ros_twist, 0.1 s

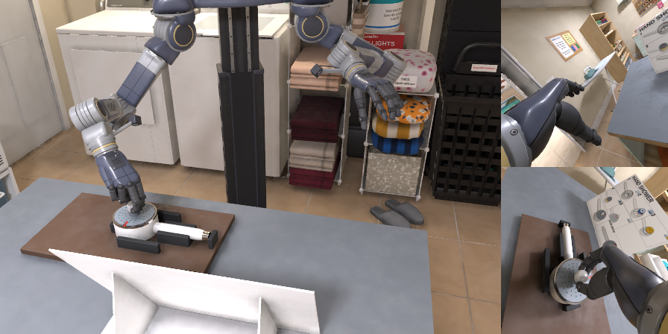R 538 -344 104, 0 0 -100, 83 55 0, 20, tips 14 29 124, 24 65 125, 7 63 125, -10 43 56, -22 42 51. L 498 270 250, 57 10 -82, -81 -14 -57, 96, tips 15 12 123, 21 -106 124, 4 -106 125, -13 -107 122, -28 -104 102. Base. Camera 1489 -160 726, -86 10 -50, 13 99 -4

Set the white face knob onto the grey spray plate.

right_twist: {linear: {x: 0.000, y: 0.000, z: 0.000}, angular: {x: -0.01, y: 0.00, z: -2.01}}
right_gripper: {position: 0.005}
right_thumb: {thumb_x: 0.000, thumb_y: 0.000, thumb_z: 0.000}
right_index: {index_x: 0.000, index_y: 0.000, index_z: 0.000}
right_middle: {middle_x: 0.000, middle_y: 0.000, middle_z: 0.000}
right_ring: {ring_x: 0.000, ring_y: 0.000, ring_z: 0.000}
right_little: {little_x: 0.000, little_y: 0.000, little_z: 0.000}
left_twist: {linear: {x: 0.000, y: 0.000, z: 0.000}, angular: {x: 0.00, y: 0.00, z: 0.00}}
left_gripper: {position: 0.096}
left_thumb: {thumb_x: 0.000, thumb_y: 0.000, thumb_z: 0.000}
left_index: {index_x: 0.000, index_y: 0.000, index_z: 0.000}
left_middle: {middle_x: 0.000, middle_y: 0.000, middle_z: 0.000}
left_ring: {ring_x: 0.000, ring_y: 0.000, ring_z: 0.000}
left_little: {little_x: 0.000, little_y: 0.000, little_z: 0.000}
cmd_vel: {linear: {x: 0.000, y: 0.000}, angular: {z: 0.00}}
